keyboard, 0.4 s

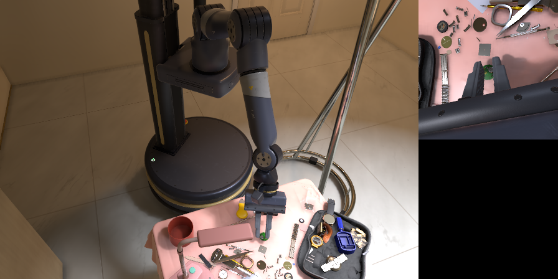R 155 799 415, -3 82 -57, -99 6 13, 16. Camera 1448, 0 71 70, 100 0 0

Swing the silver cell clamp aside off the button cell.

> a1 f10 s2 l2
